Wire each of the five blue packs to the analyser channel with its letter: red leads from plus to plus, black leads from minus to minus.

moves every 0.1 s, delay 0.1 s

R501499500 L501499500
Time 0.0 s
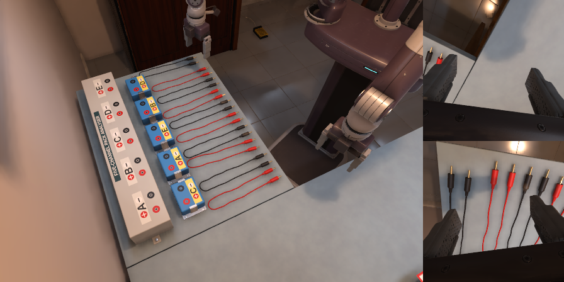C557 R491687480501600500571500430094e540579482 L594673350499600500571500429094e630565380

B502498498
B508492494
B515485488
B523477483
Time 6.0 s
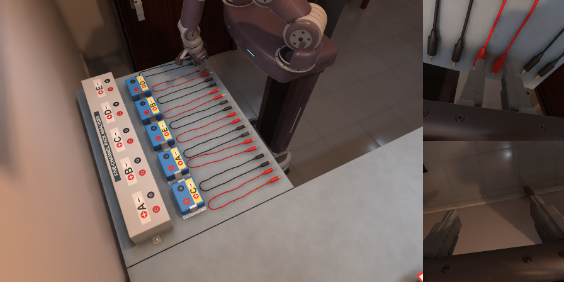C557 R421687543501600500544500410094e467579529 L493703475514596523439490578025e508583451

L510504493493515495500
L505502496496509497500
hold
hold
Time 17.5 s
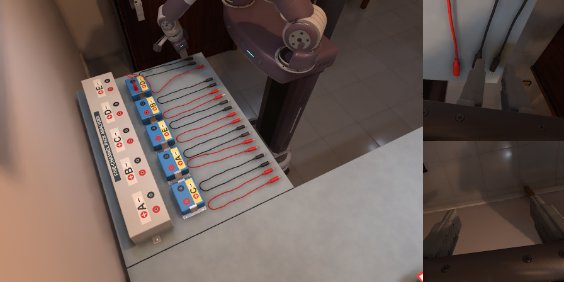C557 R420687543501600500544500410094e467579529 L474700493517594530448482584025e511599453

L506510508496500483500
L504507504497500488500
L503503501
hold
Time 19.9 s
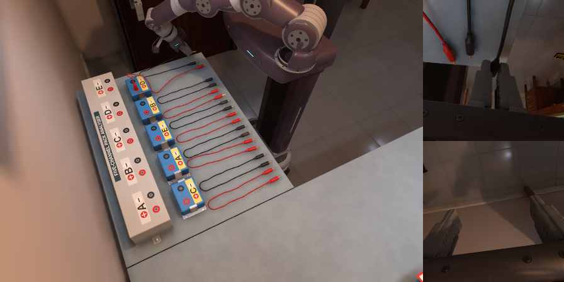C557 R420687543501600500544499410094e467579529 L480702501546585526463492593011e504619459

L494451486508500519500
L490451480507500521500
L486455475505500524500
L482459470503501526500
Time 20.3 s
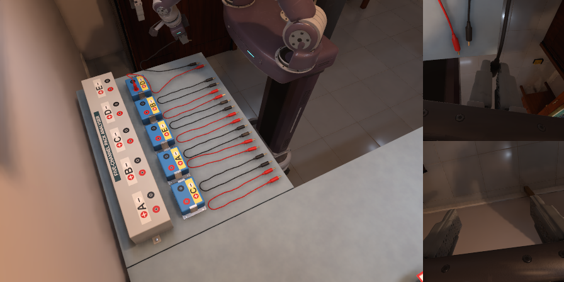C557 R421687543501600500544499410094e467579529 L476681494518591536469470590011e514589451

Re498501501 L477466464500501529500e533468475
Re498500501 L472473459498500531500e533478476
L469483457494500532500
L467493456490499533500
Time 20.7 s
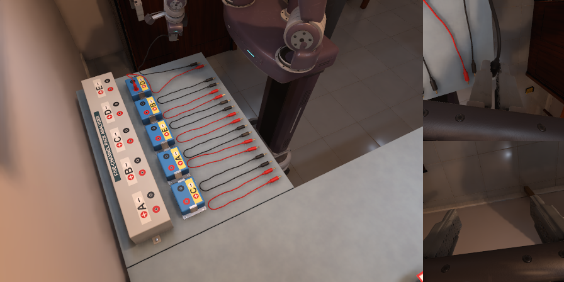C557 R421687543501600500544499410094e467579529 L465667477477590536485460590011e529574440

L469503459487498532500
L472512464485498529500
L478516473485498525500
Re499500500 L483518480486497521500e496525506
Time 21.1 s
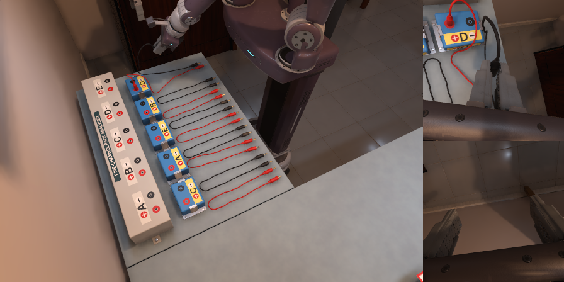C557 R421687543501600500544499410094e467579529 L452670461439577518498475597011e536578435

L487519487487497517500
L490519491487497515500
L494517495489498512500
L496514497492498508500
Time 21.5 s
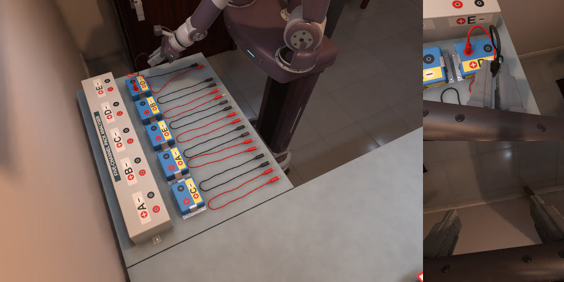C557 R420687543501600500544499410094e466578529 L446679455422562501497495600011e533588439

L499508498496499505500
hold
hold
hold
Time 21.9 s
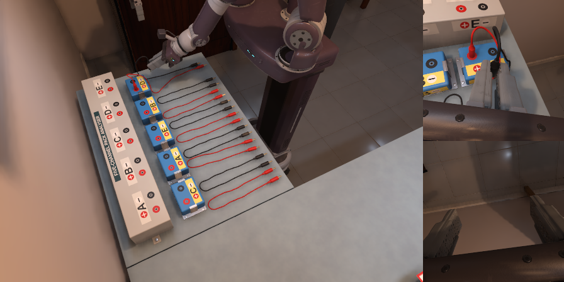C557 R421687543501600500544500410094e467578529 L445682455418557497496500600011e530593442

hold
hold
L500499500
hold
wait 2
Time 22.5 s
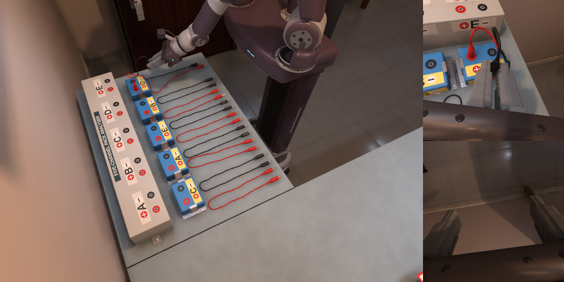C557 R420687543501600500544499410094e467578529 L445682455418557497496500600011e530593442

L482493503
L462490508
L453496510
L454505510
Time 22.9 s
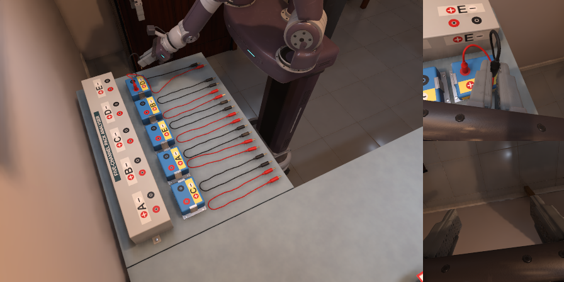C557 R421687543501600500544500410094e467578529 L434680457418558497496500600011e525594443

L467517507
L482525504
L494524501
L500520499
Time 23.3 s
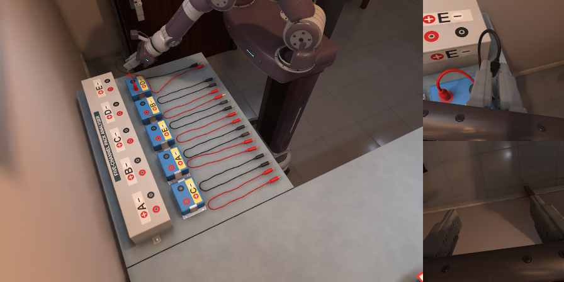C557 R420687543501600500544500410094e467578529 L420689460418558497496500600011e515605445

L502513499
L502506499
L504502496
L507500493
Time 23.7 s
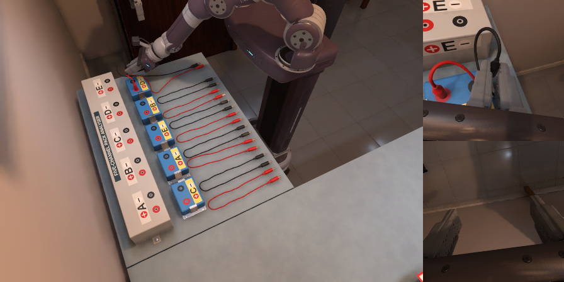C557 R420687543501600500544499410094e467578529 L420694460418557497496500600011e513610445

L508499491
L508499490
L507499491
L507500492
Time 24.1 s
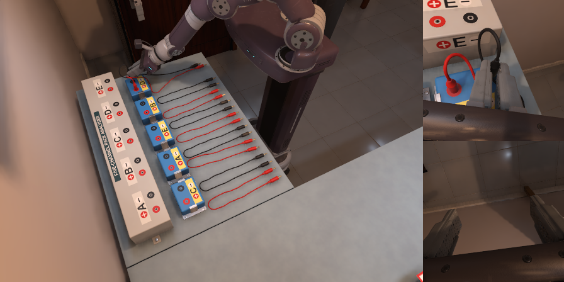C557 R421687543501600500544499410094e467578529 L423694456418557497497500600011e515610443

L504499494
L502499497
hold
hold
hold
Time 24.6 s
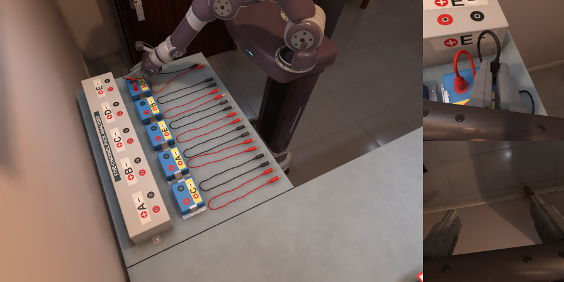C557 R420687543501600500544499410094e467578529 L424694454418557497496500600011e516609442

hold
L502498499
hold
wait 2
L506500501500494500500
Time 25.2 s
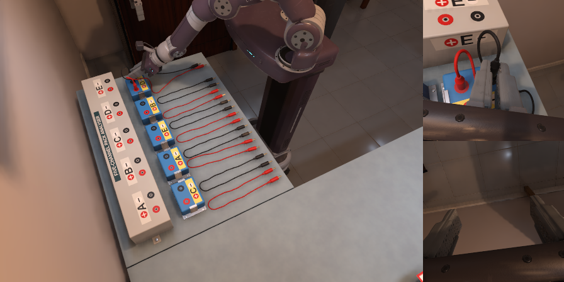C557 R420687543501600500544499410094e467578529 L424694454418557497496500600011e516609442

L511501502500489500500
L514500503499486500500
L515499503499484500500
L513499501499484500500
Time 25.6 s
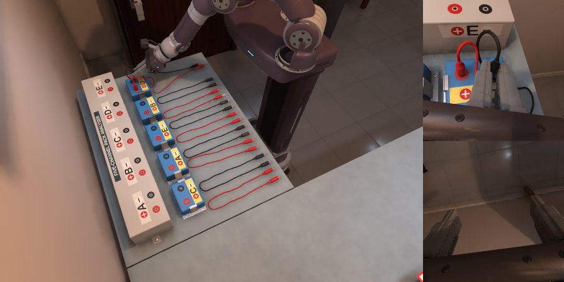C557 R420687543501600500544499410094e467578529 L429694455420557483480500598011e516608447

L508499500500485500500
L499499499500487500500
L491498498500489500500
L488498497500492500500
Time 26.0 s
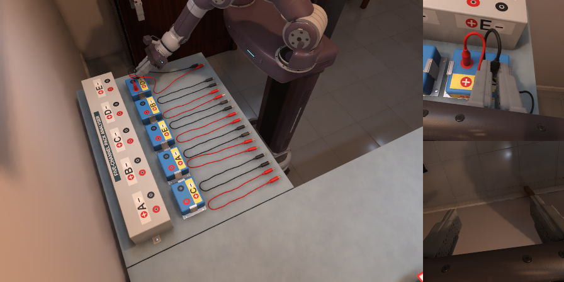C557 R421687543501600500544500410094e467578529 L430694456426558466459500591011e514608454

L488498497500495500500
L491497497
L495498498500499501500
L498498499
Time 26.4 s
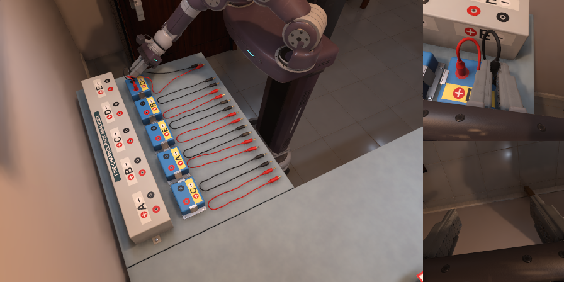C557 R420687543501600500544500410094e467578529 L425694455428558462453500588011e511611455

L500498499
hold
hold
L502493499500506500500
L502487497500512500500
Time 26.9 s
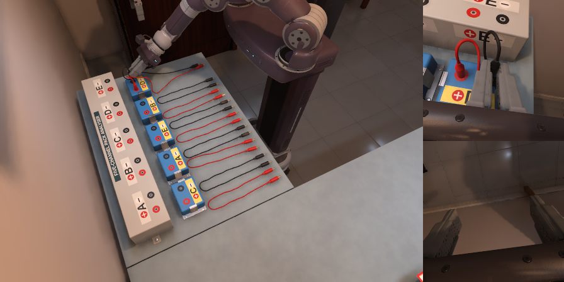C557 R420687543501600500544499410094e467578529 L424694454428558461453500588011e510611455

L503484496500516500500
L503484497500517500500
L503487498500516500500
L502491500500514500500
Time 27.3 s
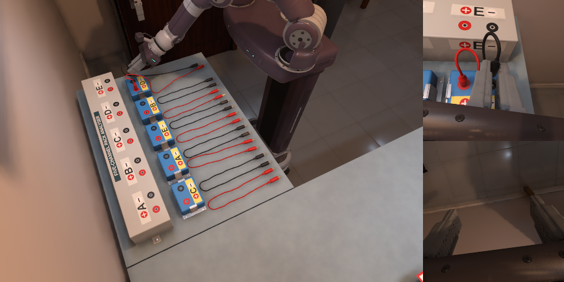C557 R421687543501600500544499410094e467578529 L425688453421557478473500596011e514604448

L501494500500508500500
hold
hold
hold
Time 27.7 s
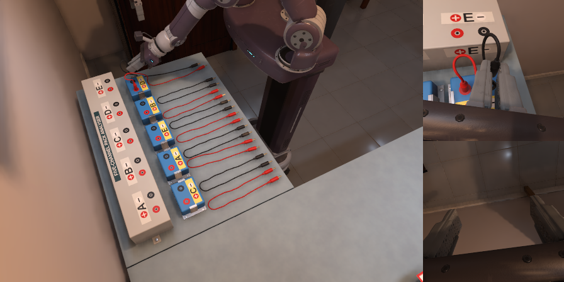C557 R420687543501600500544499410094e467578529 L425685453419557488486501599011e517601444

hold
hold
hold
hold
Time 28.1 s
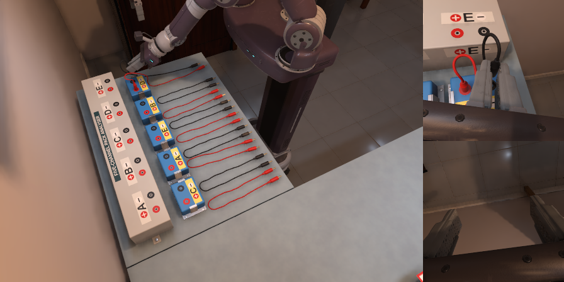C557 R420687543501600500544499410094e467578529 L425685453419557488486501599011e517601444

L509496497500497500500
L517492493500494500500
L524490490500492500500
L528492487500491500500
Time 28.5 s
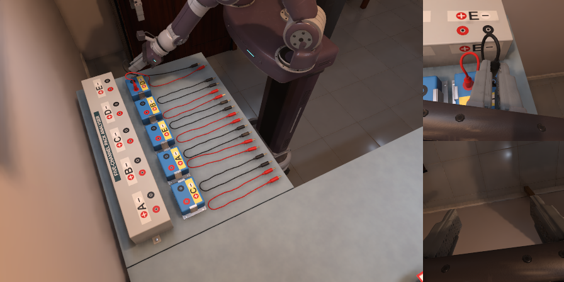C557 R420687543501600500544499410094e467578529 L428684452419557485482500598011e518599445

L526496485500491500500
L521503486500491500500
L509512494500491500500
L496518504500492500500
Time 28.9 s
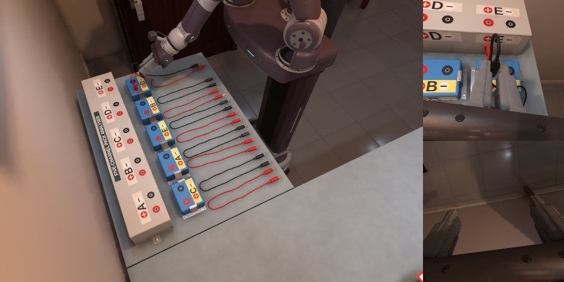C557 R421687543501600500544499410094e467578529 L439683447422557475469500595011e523595445

L485519511500493500500
L478516515500493500500
L477511515500494500500
L479507512500496501500
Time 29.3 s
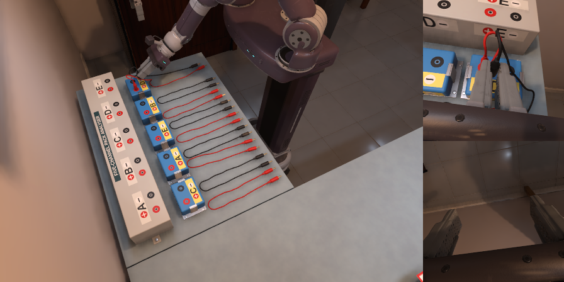C557 R420687543501600500544500410094e466578529 L432691451426558465458501591011e516604452

L484504508500497501500
L489501504
L495499501
L499499500
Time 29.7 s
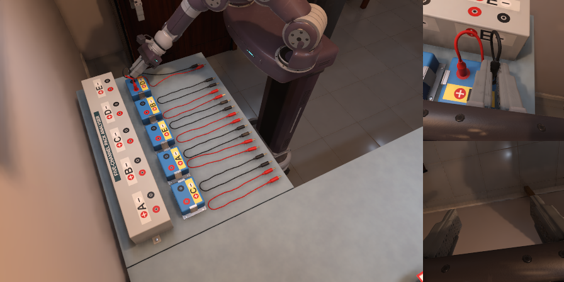C557 R420687543501600500544500410094e467578529 L425694454428558461453501588011e511612455

hold
hold
L499498501500507500500
L498498503500515500500
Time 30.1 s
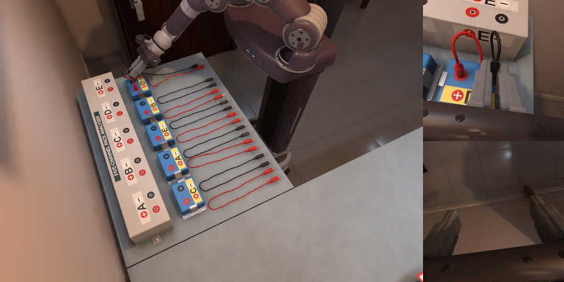C557 R421687543501600500544499410094e467578529 L424694455428557462453501589011e511612455

L498499505501518500500
L498499504501518500500
L501499500501519500500
L506499494500518500500
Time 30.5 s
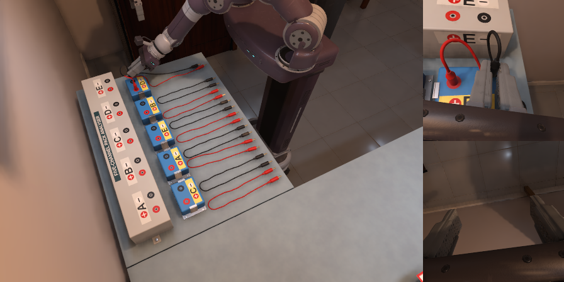C557 R421687543501600500544499410094e467578529 L422694457421558481477500597011e513610449

L507499493500513500500
L505499495500508500500
L502499497500504500500
hold
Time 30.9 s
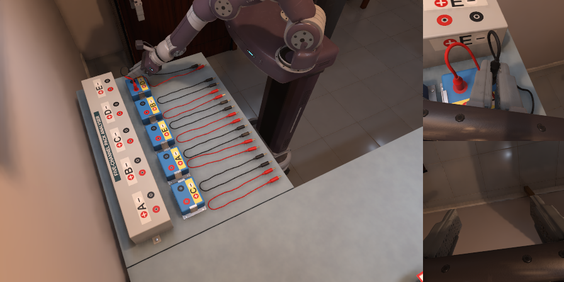C557 R421687543501600500544499410094e467578529 L424694454418558497497500600011e517610442

hold
hold
L503501500
L503504500
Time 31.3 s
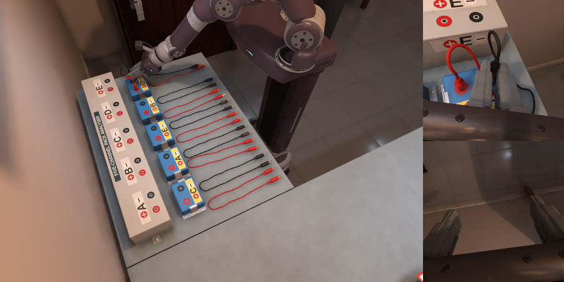C557 R420687543501600500544499410094e467578529 L424694454418558498498500600011e517610441

L502505500
L501505500
L501506500
L502508499
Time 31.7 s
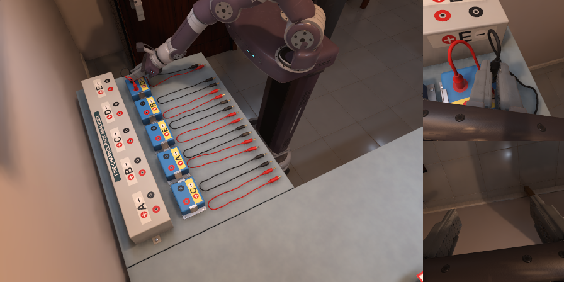C557 R420687543501600500544499410094e467578529 L424696454418558498498500600011e517612442

L502510499
L502513499
L502514499
L502515499
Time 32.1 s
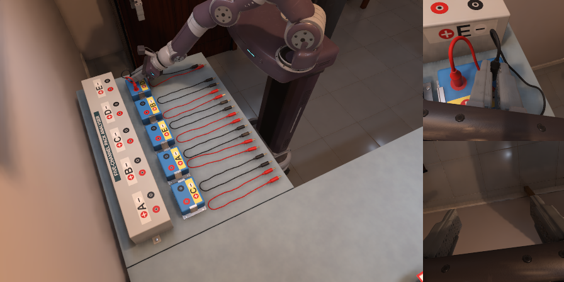C557 R421687543501600500544500410094e467578529 L424699455418557498498500600011e517615442

L503516499
hold
hold
L503508499
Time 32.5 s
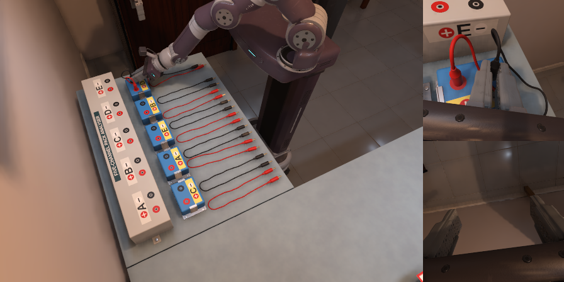C557 R421686543501600500544500410094e466579529 L424700455416554497497500600011e517617442

L502501499
L502499499
L502499499500501498514
hold
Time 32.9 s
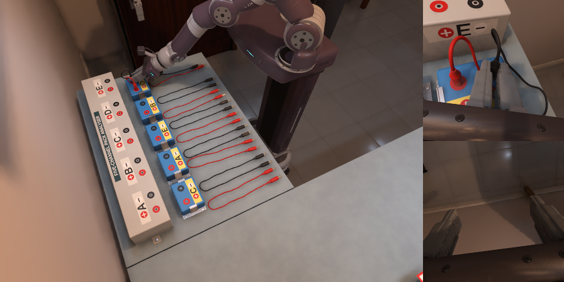C557 R420687543501600500544499410094e466579529 L424700455418557498498500600011e517615442

hold
hold
L503498500
L510492500
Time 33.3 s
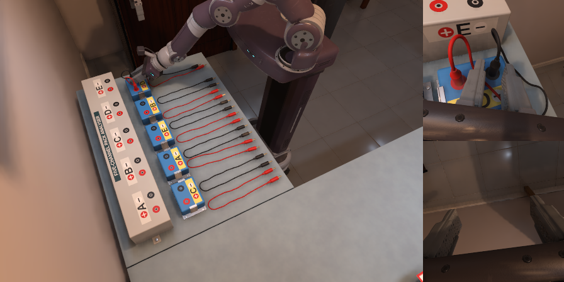C557 R420687543501600500544499410094e467578529 L424700454418558498498501600025e517615442

L518485500
L524478500
L525473499
L521475499
